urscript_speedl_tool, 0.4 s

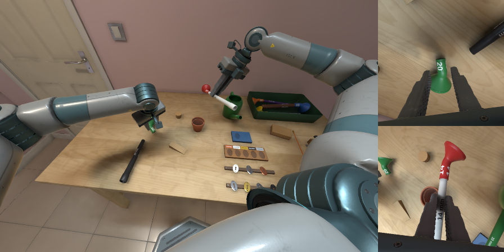R 127 340 549, -43 90 7, 86 38 33, 14. L -192 464 453, -20 90 38, -75 10 -65, 38. Base. Head -26 46. Camera 548, 0 72 69, 100 0 0

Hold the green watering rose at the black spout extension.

speedl(in_tool([0.045, 0.265, -0.092, -0.46, 0.15, 0.97]), a=5) # right
rq_move(255) # right
speedl(in_tool([-0.001, 0.002, -0.001, 0.00, -0.01, -0.02]), a=5) # left
rq_move(180) # left
set_base([0.000, 0.000, 0.000])
set_head([0.00, 0.00])
